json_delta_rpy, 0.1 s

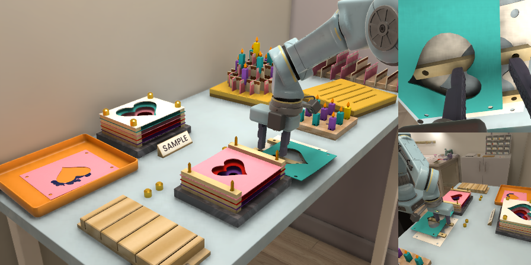R 584 -284 827, 0 7 -100, 100 -2 0, 45. Base. Camera 172 467 1264, 59 -69 -42, -76 -65 -2

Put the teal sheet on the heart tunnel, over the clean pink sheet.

{}
